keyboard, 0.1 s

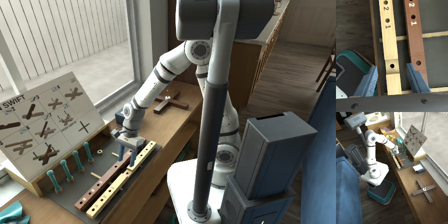R -182 674 612, -20 92 -33, -87 0 50, 51. Base. Camera 773, 0 57 82, 100 1 0

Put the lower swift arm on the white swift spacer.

> a1 s2
